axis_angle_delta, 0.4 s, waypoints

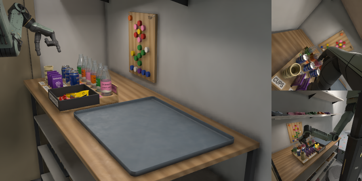R 53 608 229, 22 -18 -96, 79 61 6, 65, tips 19 -1 149, 19 114 150, 8 53 89, -13 48 80. Base. Camera 684 -979 523, -9 95 -31, 100 9 0

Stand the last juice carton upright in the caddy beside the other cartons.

position: -1.1 1.9 6.1; rotation: 0.83 -0.26 0.50 7.8; gripper: 6.8; thumb: 0.1 -0.3 0.0; index: 0.0 0.0 0.0; middle: 0.0 0.0 0.0; ring: 0.0 0.0 0.0
base: 0.0 0.0 0.0
